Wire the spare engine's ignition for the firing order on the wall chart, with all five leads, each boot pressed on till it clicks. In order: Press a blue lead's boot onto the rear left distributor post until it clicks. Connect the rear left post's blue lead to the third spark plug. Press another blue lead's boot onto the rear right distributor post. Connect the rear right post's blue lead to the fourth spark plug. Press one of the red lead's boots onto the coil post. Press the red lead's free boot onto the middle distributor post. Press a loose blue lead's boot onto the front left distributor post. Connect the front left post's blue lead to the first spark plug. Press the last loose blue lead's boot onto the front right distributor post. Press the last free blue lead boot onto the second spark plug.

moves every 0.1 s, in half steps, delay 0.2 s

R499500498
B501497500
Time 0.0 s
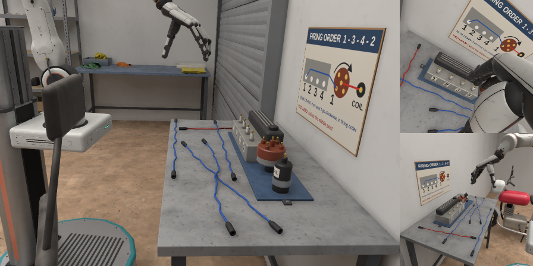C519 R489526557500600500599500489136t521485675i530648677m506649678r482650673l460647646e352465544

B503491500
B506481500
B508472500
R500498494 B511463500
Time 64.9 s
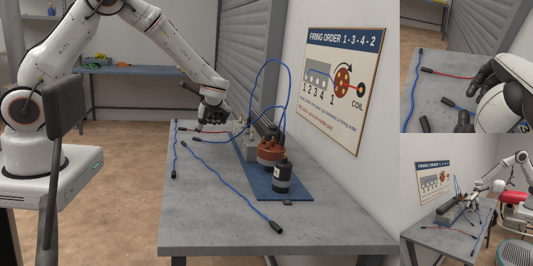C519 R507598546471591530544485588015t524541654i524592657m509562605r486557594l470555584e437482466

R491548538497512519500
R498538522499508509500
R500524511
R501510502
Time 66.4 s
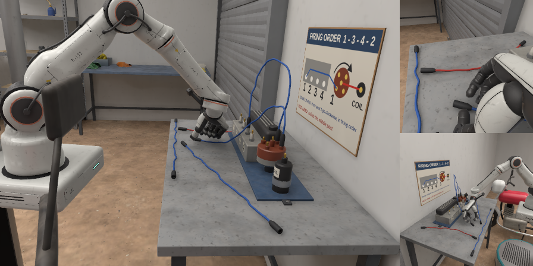C519 R504611557456585529554500584015t524541654i524592657m509562605r486557594l470555584e446492475

hold
R499502503
R498504505
R496504506500498500500
R496502506
R498504505500498500500
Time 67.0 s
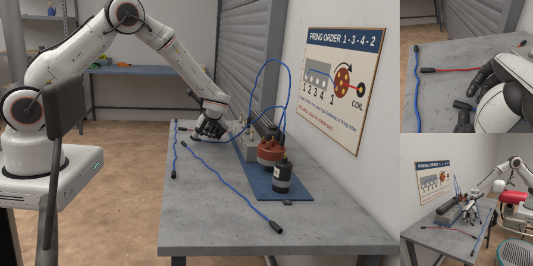C519 R504612558455585529554500584015t524541654i524592657m509562605r486557594l470555584e447493475

R497506503
R496508501
R496508500
R497508499
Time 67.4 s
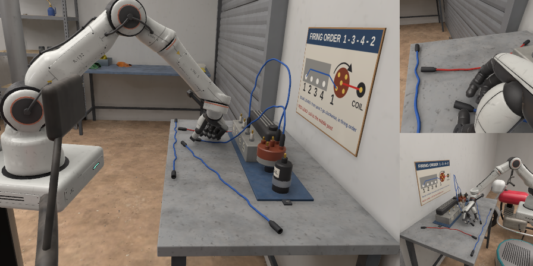C519 R504614559455585528553500585015t524541654i524592657m509562605r486557594l470555584e447494476

R499508498
R499508498
R497508499
R497508499
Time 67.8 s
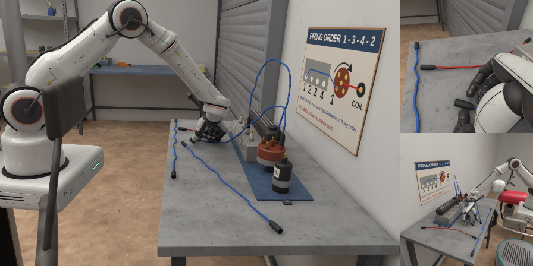C519 R503616559455585528553500585015t524541654i524592657m509562605r486557594l470555584e448495477

R497508499
R499508498
R499512498
R497496499
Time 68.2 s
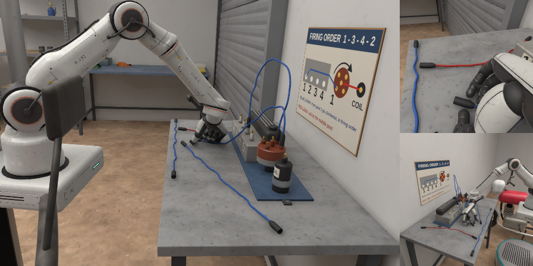C519 R503618559455585528553500585015t525541654i524592656m509562605r486557594l470555584e449496477

Rt499501501
Rt499501501
hold
hold
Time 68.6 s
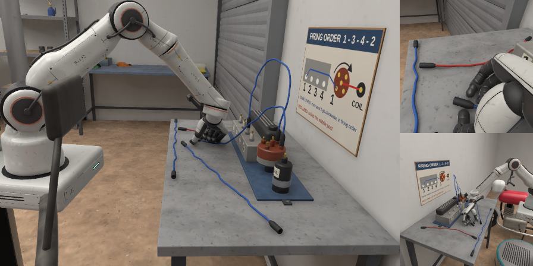C519 R504618559455585528553500585014t524541654i524592656m509562606r486557594l470555584e449496477

hold
Rt500503500i500497500
Rt500504500i501495500
R499500496t500504500i501495500
Rt500503500i501495500
R497500499i500495500
Rt499502500i500495500
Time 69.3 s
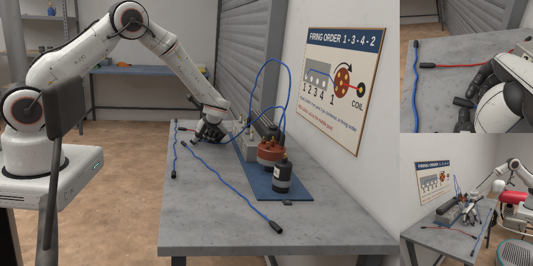C519 R503618559455585528553500585008t525545655i525588657m509562606r486557594l470555584e449496477

Rt499503500i500495500
Rt499503500i500495500
R497502499t499499500i500499500
R497504499t500508497i501492496m500500498r500501498l500500499
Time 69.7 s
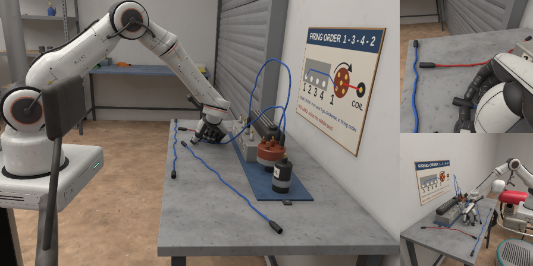C519 R503618559455585528553500585003t525548655i526582657m509562606r486557594l470555584e449496477

Rt501515493i503485492m500499495r500500496l501500496
Rt502520491i504481489r500500496
Rm500500495r500500496l501501496
R497504499t502519491m500500495r500500496l501501496
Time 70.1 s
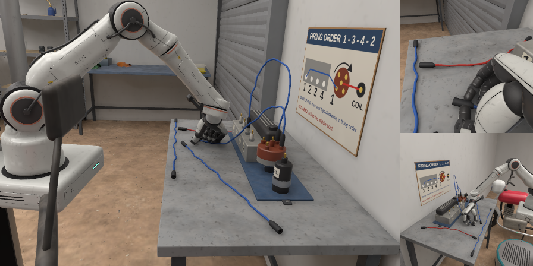C519 R503618559455585528553500585000t525549654i526580656m509562603r486557592l470555582e449497477

Ri504482490m500500496r500500496
Rm500500496r499501496l500501497
Rm500500496r499501496l500501497
Rm500500496r500501496l500501497
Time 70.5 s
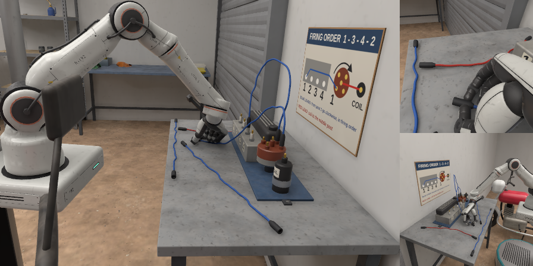C519 R504618559455585528553500585000t526550654i526579656m509561597r487557586l471556577e449497477

Rm500501496r500501497l500501497
hold
Rm500502498r499502498l500501499
R497502497
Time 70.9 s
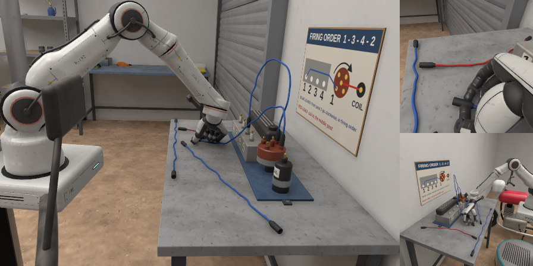C519 R504618559455585528553500585000t526550654i526579656m509562591r486558582l470558573e449497477

R499488496499500498500
R500470494500498494500r500502499
R504446490498496484500t501518492i503483491m500500499
R510432483494494474500t501513495i503487494m500501498r500502498l500501499
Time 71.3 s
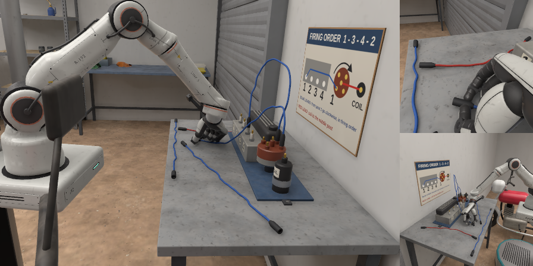C519 R504617559456585528553500585000t525550654i526579656m509564589r486560580l469559572e449496477

R518422475490494465500m500500499
R524424469487492458500t502515493i503485492
R528426463486490454500t502517492i502483490m500500501r499500500
R530436462486490454500t502519491i502482489l501499501
